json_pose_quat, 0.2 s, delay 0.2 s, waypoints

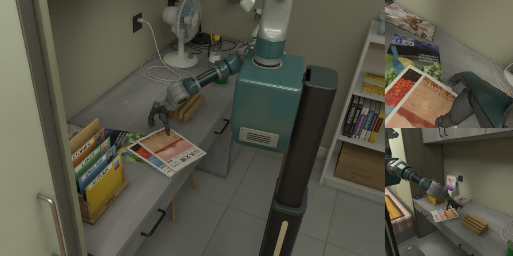R 466 -325 817, -8 8 -99, 87 -48 -11, 88, tips 15 -5 124, 24 98 125, 6 99 126, -10 40 66, -22 39 60. Base. Camera -4 965 1808, 20 -79 -58, -96 -28 6
{"arm": {"position": [0.466, -0.325, 0.817], "rotation": [0.054, -0.859, -0.509, 0.013], "gripper": 0.088, "thumb": [0.015, -0.005, 0.124], "index": [0.024, 0.098, 0.125], "middle": [0.006, 0.099, 0.126], "ring": [-0.010, 0.040, 0.066], "little": [-0.022, 0.039, 0.060]}, "base": [0.000, 0.000, 0.000]}

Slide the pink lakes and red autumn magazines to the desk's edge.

{"arm": {"position": [0.458, -0.321, 0.784], "ring": [-0.010, 0.041, 0.066], "little": [-0.021, 0.039, 0.059]}, "base": [0.000, 0.000, 0.001]}
